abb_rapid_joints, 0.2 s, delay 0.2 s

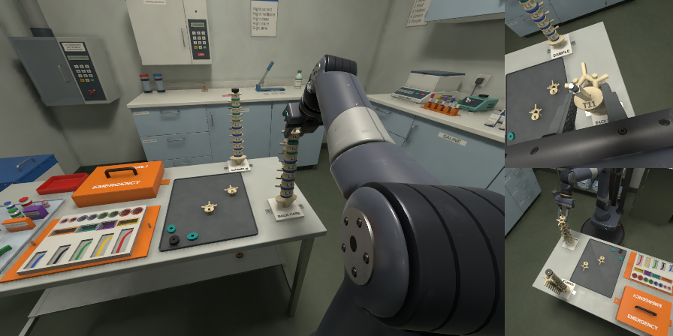R joints 18 9 62 12 71 -18, 543 -110 319, 64 0 -77, 0 -100 0, 37. Torso joints 232. Base. Head -12 32. Camera 27 134 540, 83 -18 -53, -21 -98 0
MoveAbsJ [18.0,9.4,61.9,12.2,70.6,-17.8], vmax, fine, tool0;
g_MoveTo 37.2;
Set_torso [232.2];
Set_base [0.0,0.0,0.0];
Set_head [-12.4,32.0];

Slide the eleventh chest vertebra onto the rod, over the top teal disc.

MoveAbsJ [17.9,9.5,63.4,12.1,69.6,-18.0], vmax, fine, tool0;
g_MoveTo 52.2;
Set_base [0.1,0.0,0.0];
